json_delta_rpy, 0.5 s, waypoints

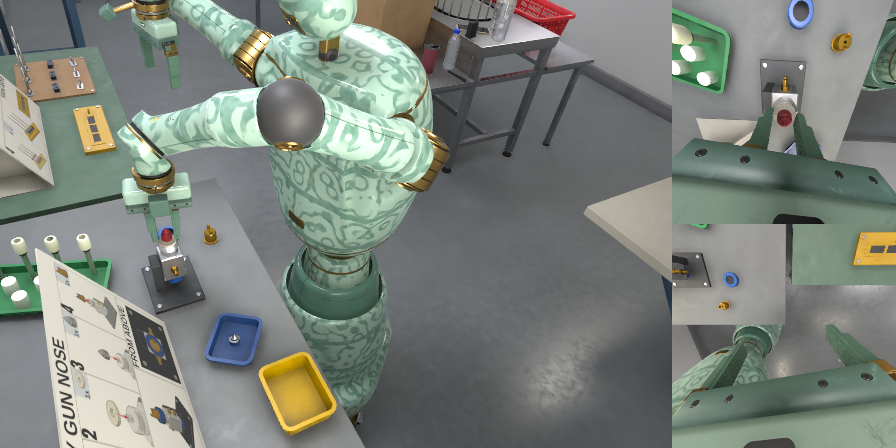R 298 -311 314, 0 1 -100, 0 -100 -1, 110. L 463 -15 148, 0 0 -100, -92 39 0, 29. Base. Camera 719 691 821, -53 -53 -66, -75 65 9

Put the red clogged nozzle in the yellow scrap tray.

{"right": {"position": {"x": 0.0, "y": -0.1, "z": -0.2}}, "left": {"position": {"x": 0.0, "y": 0.5, "z": 0.2}, "rotation": {"roll": 0.0, "pitch": 0.0, "yaw": -22.7}}}
